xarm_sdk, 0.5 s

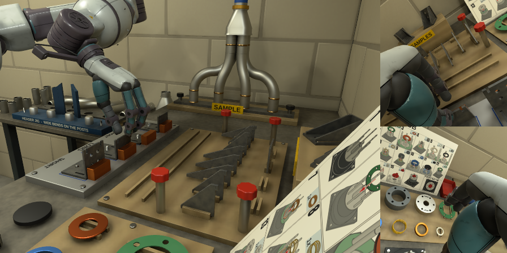R 774 -60 322, 0 0 -100, 100 -1 0, 119, tips 21 -14 152, 30 130 154, 6 130 155. L 633 356 80, 13 5 -99, -91 -40 -14, 14, tips 21 -40 153, 30 -75 155, 5 -75 154. Base. Camera 1164 31 295, -66 68 -33, 71 70 2
right.set_servo_cartesian([774.1, -59.9, 321.7, -179.9, -0.1, 89.3])
right.set_gripper_position(850)
right.move_thumb(21.3, -13.6, 151.9)
right.move_index(29.9, 129.6, 153.6)
right.move_middle(5.7, 130.3, 154.5)
left.set_servo_cartesian([632.5, 356.0, 80.1, -171.8, -0.4, -66.5])
left.set_gripper_position(103)
left.move_thumb(21.2, -40.4, 153.0)
left.move_index(30.3, -75.2, 154.6)
left.move_middle(5.4, -75.3, 154.0)
base.move(0.0, 0.0, 0.0)

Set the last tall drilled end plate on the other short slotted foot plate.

right.set_servo_cartesian([774.0, -59.9, 321.8, -179.9, -0.1, 89.3])
left.set_servo_cartesian([721.9, 422.7, 104.0, -171.5, -0.4, -67.0])
left.set_gripper_position(105)
left.move_thumb(21.3, -40.0, 153.0)
left.move_index(30.3, -75.8, 154.7)
left.move_middle(5.5, -75.5, 154.0)
base.move(0.1, 0.0, 0.0)
